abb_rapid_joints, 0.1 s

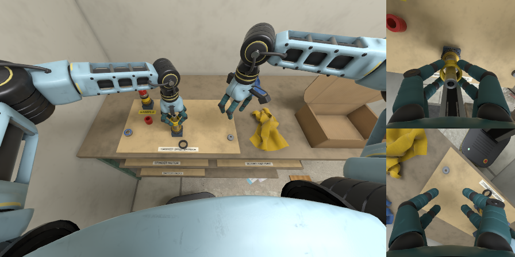R joints 111 57 -104 119 -78 88 120, 409 -202 217, -1 0 -100, -50 87 0, 42, tips 19 -29 131, 19 29 131, -19 29 131, -19 -28 131. L joints 99 17 -106 92 -82 77 -18, 458 18 131, 0 0 -100, 0 -100 0, 21, tips 19 19 130, 19 -18 130, -19 -18 130, -19 19 130. Torso joints 680. Base. Camera 122 -11 585, 52 -8 -85, -15 -99 0
T_ROB_R: MoveAbsJ [111.1,57.1,-104.0,119.1,-78.1,88.1,120.4], vmax, fine, tool0;
T_ROB_R: g_MoveTo 42.2;
T_ROB_R: Set_thumb [18.6,-29.2,130.7];
T_ROB_R: Set_index [18.6,29.1,130.6];
T_ROB_R: Set_middle [-18.6,28.8,131.0];
T_ROB_R: Set_ring [-18.6,-28.4,130.9];
T_ROB_L: MoveAbsJ [98.5,17.4,-106.0,91.6,-81.9,76.6,-17.9], vmax, fine, tool0;
T_ROB_L: g_MoveTo 20.7;
T_ROB_L: Set_thumb [18.8,19.0,130.1];
T_ROB_L: Set_index [18.6,-17.9,130.3];
T_ROB_L: Set_middle [-18.6,-17.6,130.0];
T_ROB_L: Set_ring [-18.6,18.7,130.2];
Set_torso [679.7];
Set_base [0.0,0.0,0.0];

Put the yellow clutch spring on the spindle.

T_ROB_R: g_MoveTo 41.9;
T_ROB_R: Set_thumb [18.6,-29.8,131.0];
T_ROB_R: Set_index [18.6,28.3,130.8];
T_ROB_R: Set_middle [-18.6,29.1,131.1];
T_ROB_R: Set_ring [-18.6,-28.0,131.1];
T_ROB_L: MoveAbsJ [96.9,17.1,-107.2,91.2,-83.6,74.8,-17.7], vmax, fine, tool0;
T_ROB_L: g_MoveTo 5.9;
T_ROB_L: Set_thumb [18.1,11.8,128.0];
T_ROB_L: Set_index [18.6,-4.1,125.3];
T_ROB_L: Set_middle [-18.6,-4.7,125.1];
T_ROB_L: Set_ring [-18.6,4.8,125.2];
Set_base [0.0,-0.1,0.0];
